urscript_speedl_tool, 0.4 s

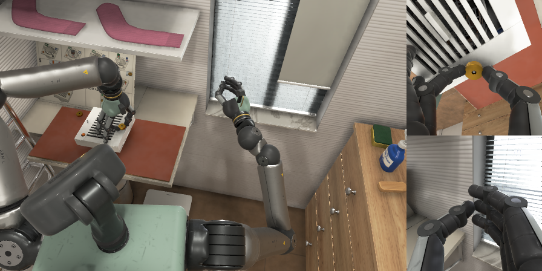R 97 714 817, -28 -10 95, 96 -7 28, 0, tips 0 -8 144, 23 2 146, 0 6 147, -23 2 146. L -270 821 713, 0 100 0, 77 0 64, 19, tips 0 19 145, 23 -79 144, 0 -18 146, -23 -77 145. Base. Camera 944, 2 77 63, 100 -2 0

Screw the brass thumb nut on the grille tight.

speedl(in_tool([0.000, 0.000, 0.000, 0.00, 0.00, 0.00]), a=5) # right
rq_move(255) # right
set_thumb([0.000, 0.000, 0.000]) # right
set_index([0.000, 0.000, 0.000]) # right
set_middle([0.000, 0.000, 0.000]) # right
set_ring([0.000, 0.000, 0.000]) # right
speedl(in_tool([0.001, 0.001, 0.000, -0.01, 0.01, 0.76]), a=5) # left
rq_move(246) # left
set_thumb([0.000, 0.000, 0.000]) # left
set_index([0.000, 0.000, 0.000]) # left
set_middle([0.000, 0.000, 0.000]) # left
set_ring([0.000, 0.000, 0.000]) # left
set_base([0.000, 0.000, 0.000])
